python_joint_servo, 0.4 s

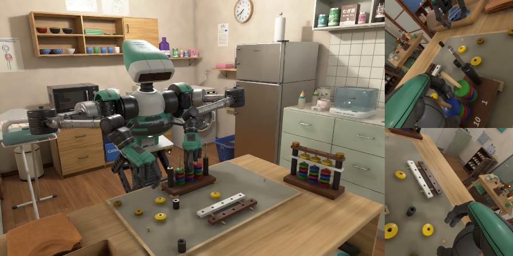R joints 110 71 -95 106 91 -56 5, 548 -259 147, 0 0 -100, 86 50 1, 46, tips 15 16 124, 23 77 125, 7 77 126, -10 41 66, -21 39 59. L joints 107 38 -98 124 61 -63 62, 437 -16 101, 0 0 -100, -84 55 0, 35, tips 15 -21 125, 24 -70 125, 6 -72 125, -10 -43 56, -22 -41 51. Torso joints 207. Base. Camera 1298 -607 557, -78 56 -27, 59 81 -2
right.servo_j([1.916, 1.245, -1.658, 1.852, 1.591, -0.982, 0.096])
right.gripper.move(0.046)
right.move_thumb(0.015, 0.016, 0.124)
right.move_index(0.023, 0.077, 0.125)
right.move_middle(0.007, 0.077, 0.126)
right.move_ring(-0.010, 0.041, 0.066)
right.move_little(-0.021, 0.039, 0.059)
left.servo_j([1.868, 0.663, -1.708, 2.172, 1.058, -1.106, 1.089])
left.gripper.move(0.035)
left.move_thumb(0.015, -0.021, 0.125)
left.move_index(0.024, -0.070, 0.125)
left.move_middle(0.006, -0.072, 0.125)
left.move_ring(-0.010, -0.043, 0.056)
left.move_little(-0.022, -0.041, 0.051)
torso.move(0.207)
base.move(0.000, 0.000, 0.000)

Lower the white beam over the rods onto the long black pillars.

right.move_thumb(0.014, 0.016, 0.124)
right.move_little(-0.022, 0.039, 0.060)
left.servo_j([1.907, 0.667, -1.660, 2.170, 1.136, -1.139, 1.059])
left.gripper.move(0.046)
left.move_thumb(0.015, -0.016, 0.125)
left.move_index(0.024, -0.076, 0.125)
left.move_middle(0.006, -0.077, 0.125)
left.move_ring(-0.010, -0.041, 0.062)
left.move_little(-0.022, -0.040, 0.056)
